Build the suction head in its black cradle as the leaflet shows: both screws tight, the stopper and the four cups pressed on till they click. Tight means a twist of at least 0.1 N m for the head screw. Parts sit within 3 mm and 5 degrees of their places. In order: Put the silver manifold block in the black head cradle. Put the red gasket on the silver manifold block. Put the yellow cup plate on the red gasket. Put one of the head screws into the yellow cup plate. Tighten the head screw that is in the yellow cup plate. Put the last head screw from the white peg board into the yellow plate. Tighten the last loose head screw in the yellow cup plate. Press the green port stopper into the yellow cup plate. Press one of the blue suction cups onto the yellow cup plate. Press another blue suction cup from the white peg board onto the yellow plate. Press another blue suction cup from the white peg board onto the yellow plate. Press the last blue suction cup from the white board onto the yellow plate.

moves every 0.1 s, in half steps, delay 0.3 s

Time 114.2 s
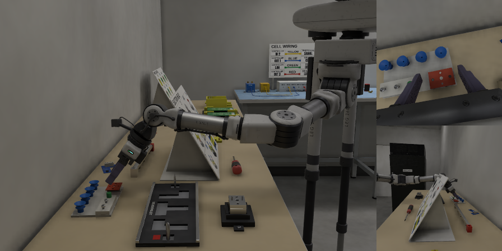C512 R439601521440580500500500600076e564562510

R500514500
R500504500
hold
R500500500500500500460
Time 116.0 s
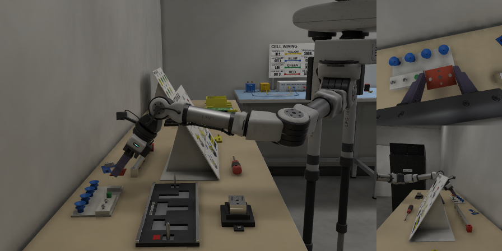C512 R447593517439579500500500600059e573561501

R597502448501502498500
R597502448
R597504448501502498500e596526477
R597504448
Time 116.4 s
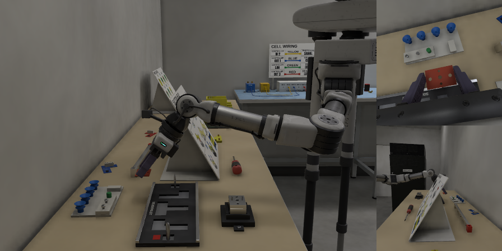C512 R465592507439580500501500600059e589563493

R597502450500502500500
R597502450
R597502448501502498500
R597502448
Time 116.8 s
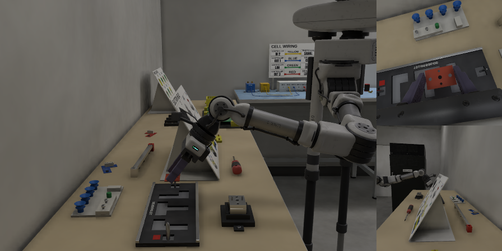C512 R489592495440580501502500600059e615569487

R597502448
R590502452500502500500
R580504458
R563510466501502498500
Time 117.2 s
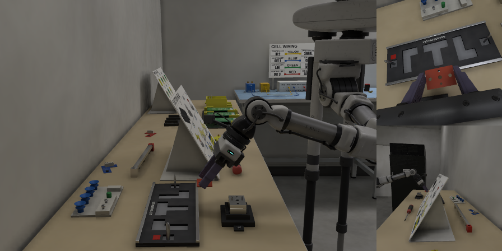C512 R510592484440580501503501600059e635572488

R544518477
R522516487
R507508496
hold
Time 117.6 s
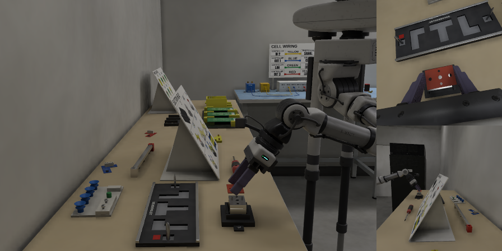C512 R525593476440580502504500600059e645574490

hold
hold
R498500499
R494500500
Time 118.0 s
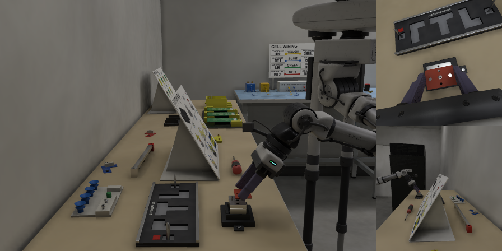C512 R528595475440580502504500600059e648575492

R492500500
R492500500
R490500499
R489500501
R491500502
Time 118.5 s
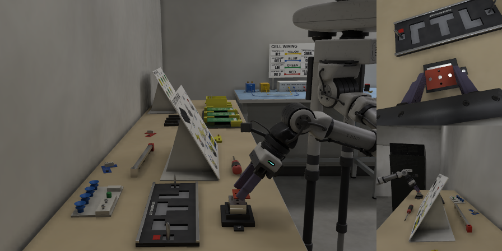C512 R527595475440580502504500600059e647575491

R496502501
R498504499
R500508500
R500510500
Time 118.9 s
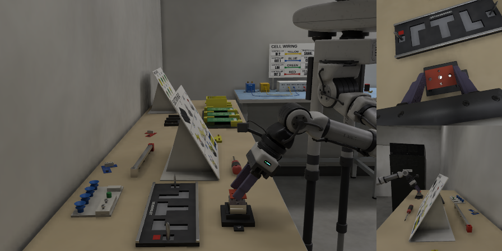C512 R525595475440580502504500600059e645574491

R500510500
R500508500
R502508501
R502510501
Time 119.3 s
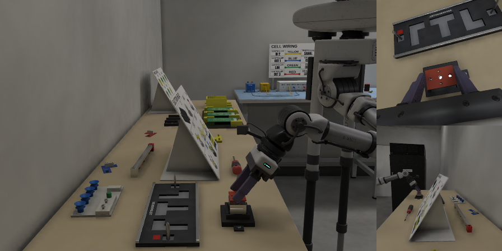C512 R525597475440580502504500600059e645575491

R500510500
R500500500
hold
hold
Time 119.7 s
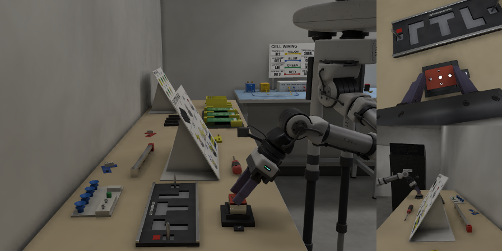C512 R525598475440580502504500600059e646576491

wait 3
R500500500500500500514
R500500500500500500509
hold
hold
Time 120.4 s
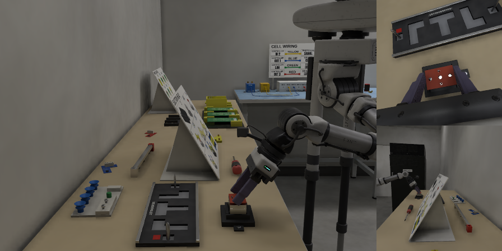C512 R525598475440580502504500600059e645576491

hold
hold
hold
hold
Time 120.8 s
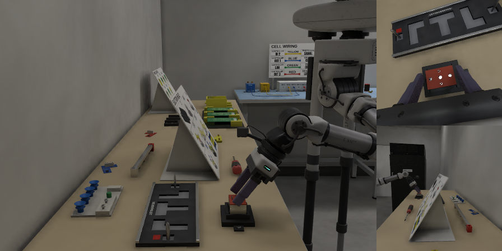C512 R525598475440580502504500600068e645576491

R500478500
R499456502
R501452511
R499458525
R496458551499500502500
R495456578
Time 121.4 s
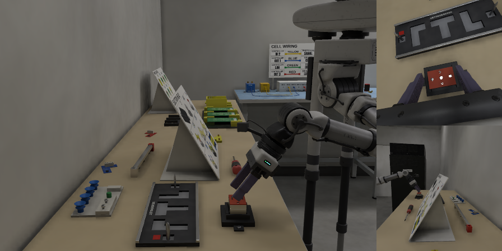C512 R525592475440580502504500600068e645572490

R495454592501500502500
R496452598501500504500
R497452599
R497450599501502502500
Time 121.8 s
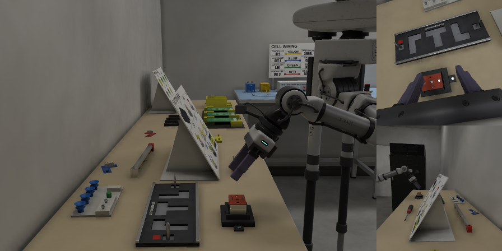C512 R524584485440580502504501600068e645569489

R495452600501502502500
R495452600501500502500
R495452600501500502500
R495450600501500504500
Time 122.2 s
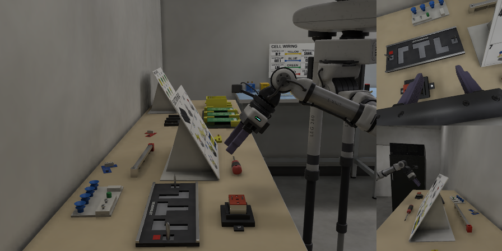C512 R524572510437578502504501600068e639561486

R495452600e434456492
R496452598501502502496
R496452598501502502500
R495450600
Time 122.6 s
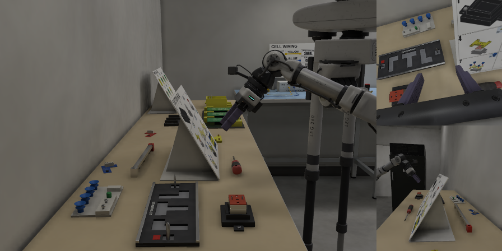C512 R523561531436577502504501600068e627551484

R497452601499500502506
R495452600501500504500
R496452598
R496450598501500502500
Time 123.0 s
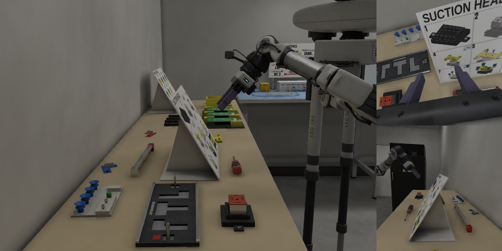C512 R521550553435576502504500600064e609536486

R497450601501500504500
R497452601
R495450600501502502500e421436567
R495450600501502502500e409460574
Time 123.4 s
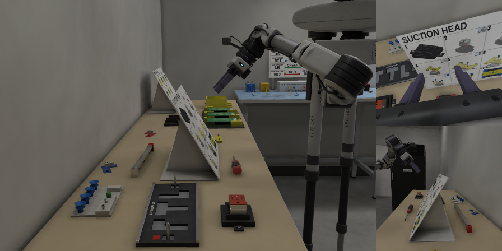C512 R521540575433574502504500600064e592518495

R497456601501500504500e415460582
R496466603e421464590
R495480607499500504500e421476596
R495498609501502504500e431482599
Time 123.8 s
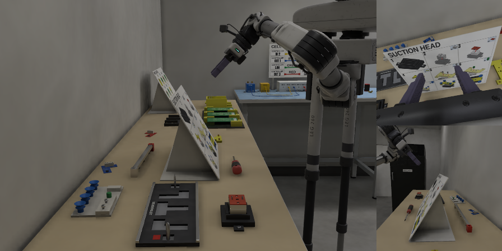C512 R520529597432573503504500600064e573507511

R496520605501502504500e432500597
R497540599501500504500e439510593
R496560590e452510582
R497574578501500502500
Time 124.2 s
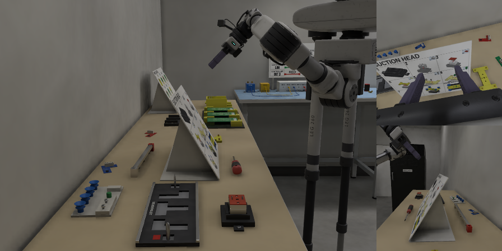C512 R518526620430571503504500600064e557503532

R498584568501500504500
R497592563
R497594563501502502500
R497592562501502502500
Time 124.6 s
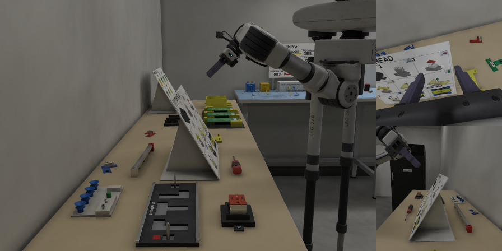C512 R518540639428569502503500600064e548505550

R497590562
R497592562501500502500
R497592562
R498592560501500502500
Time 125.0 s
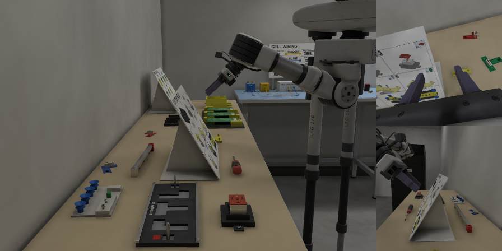C512 R517560653426568503504500600064e542512565

R497590555
R497590547499502502500e494540559
R498586531499502502500e497536547
R500578515501500502500
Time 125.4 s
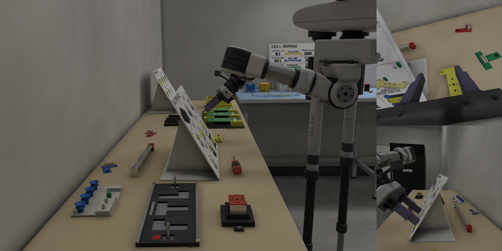C512 R517580666425566502503500600064e538523581

R501562504
R500544500
R499522498
hold
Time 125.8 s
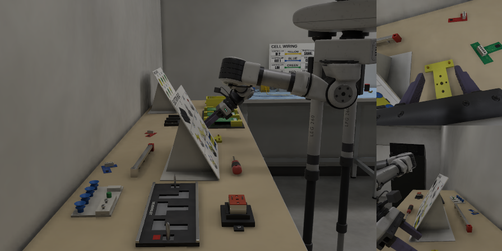C512 R516598672424565503504500600064e537531588

R500500500
hold
R500504500500500500490
R500516494
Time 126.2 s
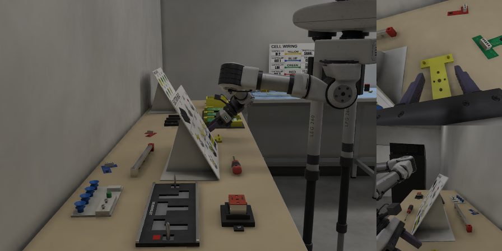C512 R516602672424565503504500600064e537532588

R499530489
R498534491
R501530498
R500518500
hold
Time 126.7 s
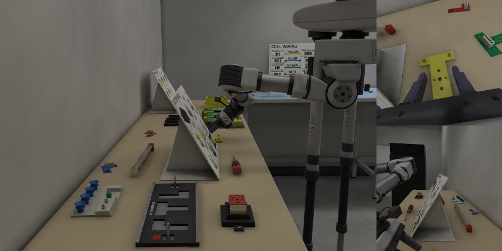C512 R516607670424565503504500600054e536535588

hold
R502500501500498500460
R502500501500498500460
R500500500500500500460
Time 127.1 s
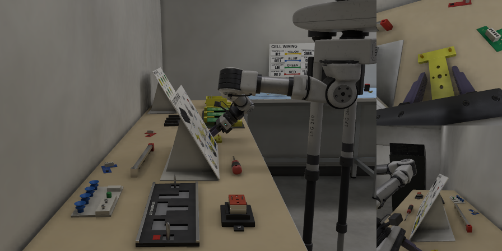C512 R516610670424565503504500600054e536537588

hold
R500500500500500500460
R500500500500500500490
R500500500500500500490
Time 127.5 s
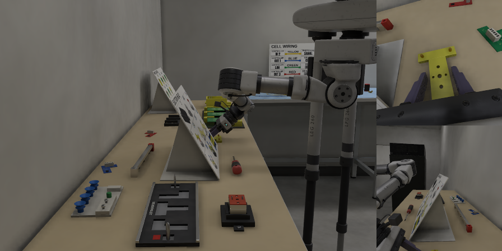C512 R516610670424565502503500600039e536537589

R500500500500500500490
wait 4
R500478500
R502454501500502500500e504468495
R507430498500506500500e505450483
R516414496499512496500
